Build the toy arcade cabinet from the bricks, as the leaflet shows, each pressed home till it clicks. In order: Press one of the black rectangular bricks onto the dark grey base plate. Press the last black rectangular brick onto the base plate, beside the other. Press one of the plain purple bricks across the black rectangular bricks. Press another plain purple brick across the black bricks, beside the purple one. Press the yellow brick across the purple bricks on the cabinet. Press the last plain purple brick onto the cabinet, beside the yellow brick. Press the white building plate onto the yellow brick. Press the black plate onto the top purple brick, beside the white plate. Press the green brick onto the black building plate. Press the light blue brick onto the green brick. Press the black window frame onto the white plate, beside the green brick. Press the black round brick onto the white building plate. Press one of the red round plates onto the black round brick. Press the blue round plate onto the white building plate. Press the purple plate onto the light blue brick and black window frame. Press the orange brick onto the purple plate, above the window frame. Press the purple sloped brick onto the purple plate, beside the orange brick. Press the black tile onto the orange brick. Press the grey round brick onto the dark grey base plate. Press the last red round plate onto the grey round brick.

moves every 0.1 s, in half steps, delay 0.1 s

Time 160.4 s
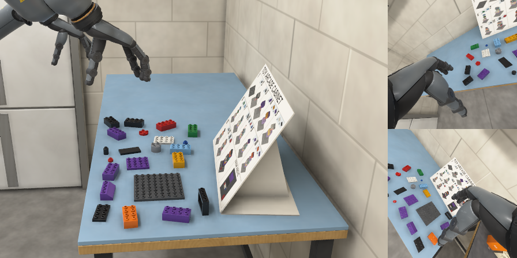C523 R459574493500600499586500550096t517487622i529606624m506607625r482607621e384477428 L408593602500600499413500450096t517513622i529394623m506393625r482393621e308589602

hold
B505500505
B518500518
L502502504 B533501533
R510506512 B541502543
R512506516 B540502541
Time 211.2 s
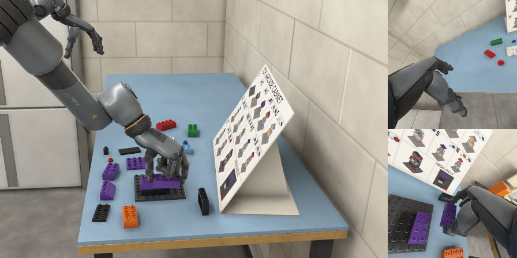C523 R485634493500600500598500480037t515510623i527582625m506545564r487542557e424531436 L411593626500600499421500439096t517513622i529394623m506393625r482393621e312589612

R468498567500488500500e510526514
R474504555500490500500e510524514
R481508539502494502500
R487512524502496502500
R494510512500496500500
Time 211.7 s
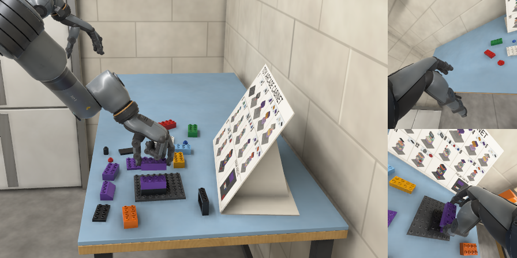C523 R478634509500600501599501489037t515510623i527582625m506545564r487542557e426538439 L411593626500600499421500439096t517513622i529394623m506393625r482393621e312589612

hold
Rt509543489i496458486r500501500
hold
hold
hold
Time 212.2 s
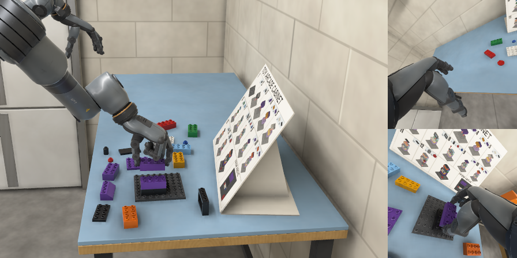C523 R477635509500600501600500490037t516510624i527582625m506545564r486543557e426538440 L411593626500600499421500439096t517513622i529394623m506393625r482393621e312589612

hold
hold
R498502500500496500500
R498506502500492500500
R498516502500492500500
R498524504500494500500
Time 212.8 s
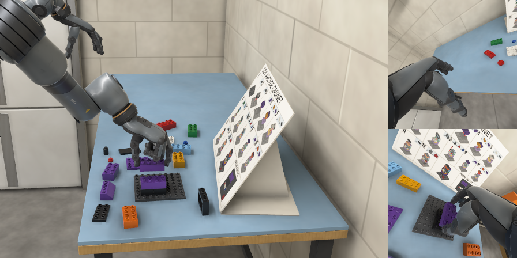C523 R477636510500600501600500494037t516510624i527582625m506545564r486543557e426539440 L411593626500600499421500439096t517513622i529394623m506393625r482393621e312589612

R500524502
R500520502500498498500
R500514502
R498508500
R500506498
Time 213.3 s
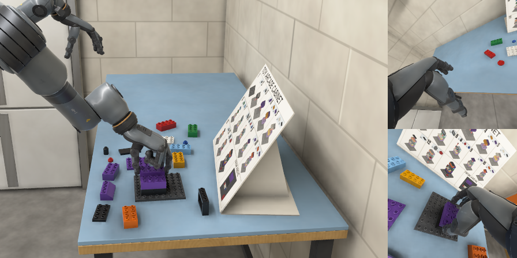C523 R477642510500600500600500497037t516510624i527582625m506545564r486543557e425543440 L411593626500600499421500439096t517513622i529394623m506393625r482393621e312589612

R500506496
R500506496
R500508498
R500506500
hold
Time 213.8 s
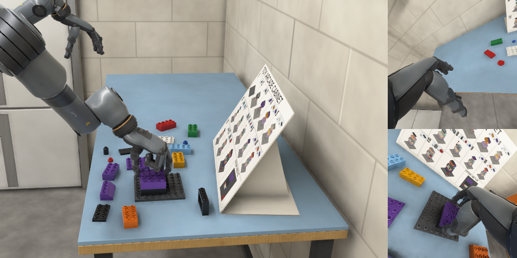C523 R477643510500600500600500497037t516510624i527582625m506545564r486543557e425544441 L411593626500600499421500439096t517513622i529394623m506393625r482393621e312589612

hold
R498504500
hold
R498504498
R500504498
R502504498
R502504500
R500504502
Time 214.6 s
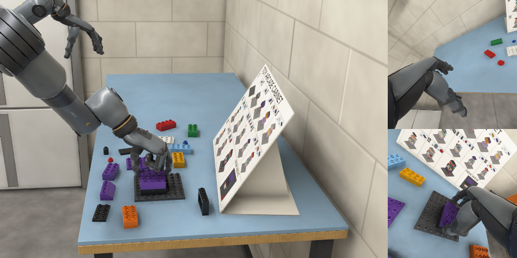C523 R477643510500600500600500497037t516510624i527582625m506545564r486543557e425544441 L411593626500600499421500439096t517513622i529394623m506393625r482393621e312589612

hold
hold
R500506500
R500510500500500502500
R500518500
R500524500
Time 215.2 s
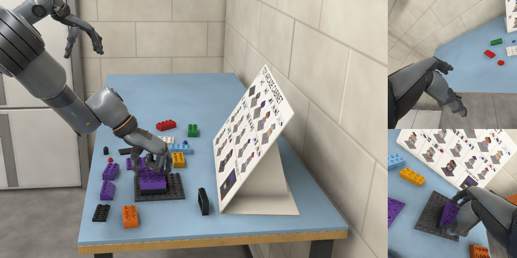C523 R477644510500600501600500497037t516509624i527582625m506545564r486543557e425545441 L410593626500600499421500439096t517513622i529394623m506393625r482393621e312589612

R500528500498500504500
R500532500t504543489i496459487
R500534500500500504500
R498534500
hold
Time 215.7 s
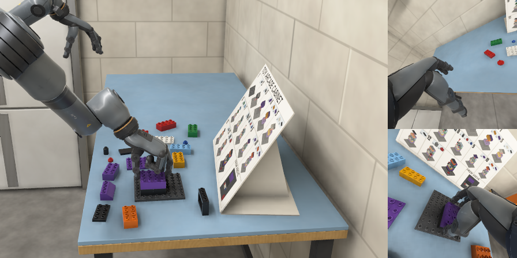C523 R477645510499600501600501496037t513509623i527581624m506545564r486543557e425546442 L410593626501600499421500439096t517513622i529394623m506393625r482393621e312589612

hold
hold
R498516498t503523498i498479497
R498502498t501500500i500500501
R498502498t500499500i500501500
Rt500499500i500501500
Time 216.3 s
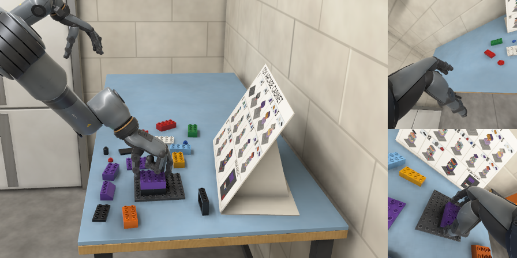C523 R477645510498600501600502496040t513508623i527583625m506545564r486543557e425546441 L411593626500600499421500439096t517513622i529394623m506393625r482393621e312589612

R498500500t500499500i500501500
R498496500t500498500i500502500
R498476500t502493500i501507500m500499504r500499504
R502456502t503492500i501511500m500500506r500498506
R511448522500502500500t503494500i501507500m500500506r500498507e514470506
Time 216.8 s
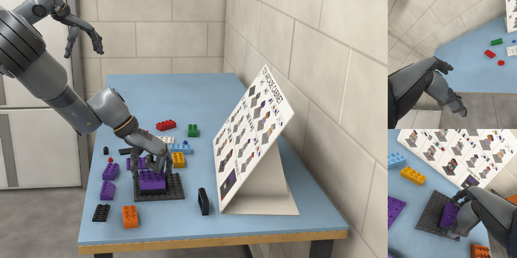C523 R477641510498600500600502497048t514502623i527589625m506544566r487542559e425542440 L411593626500600499421500439096t517513622i529394623m506393625r482393621e312589612

R519454547500504500500t502498500i500502500m500500506r500499505
R528480571498506498500m500499505r500499504
R532508583498506498500m500499504
R534518587500504500500
R534518581500504500500
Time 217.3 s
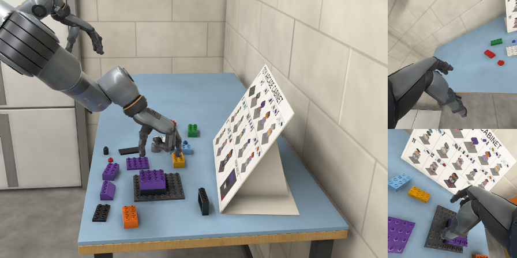C523 R484636526499600500600501492053t516499623i528593625m506544574r487540566e431552452 L411593626500600499421500439096t517513622i529394623m506393625r482393621e312589612

R528514571500504498500
R524512559e514530558
R519508549500502498500e511518548
R515504540
R511502528
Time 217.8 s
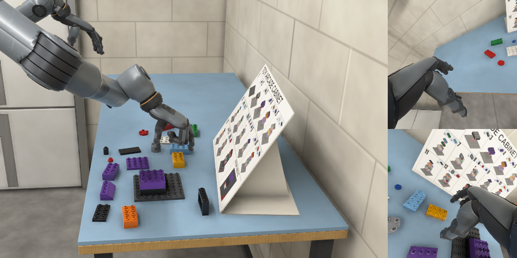C523 R491639544499600500599501490053t516499623i528593625m506544575r487540566e435560468 L411593626500600499421500439096t517513622i529394623m506393625r482393621e312589612

R509502518
hold
hold
hold
hold
hold
